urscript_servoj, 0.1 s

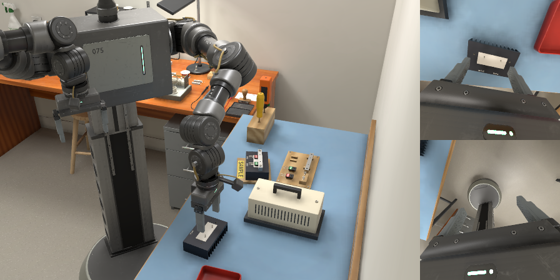R joints 118 29 -86 142 -80 28 -153, 347 -174 307, 0 0 -100, 0 -100 0, 110. L joints 97 3 -124 70 -61 17 18, 600 94 88, 0 1 -100, 61 -79 -1, 83. Torso joints 806. Base. Camera 1478 -300 941, -77 36 -52, 42 91 -1
servoj([2.0517, 0.5019, -1.4997, 2.4852, -1.4007, 0.4911, -2.6701]) # right
rq_move(0) # right
servoj([1.6925, 0.0451, -2.1576, 1.2216, -1.0635, 0.2998, 0.3093]) # left
rq_move(62) # left
set_torso([0.806])
set_base([0.000, 0.000, 0.0000])

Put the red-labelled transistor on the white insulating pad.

servoj([2.0526, 0.4976, -1.4993, 2.4839, -1.4005, 0.4918, -2.6672]) # right
servoj([1.7926, 0.1721, -2.1100, 1.4072, -1.1169, 0.2906, 0.3405]) # left
set_base([0.000, 0.000, 0.0002])
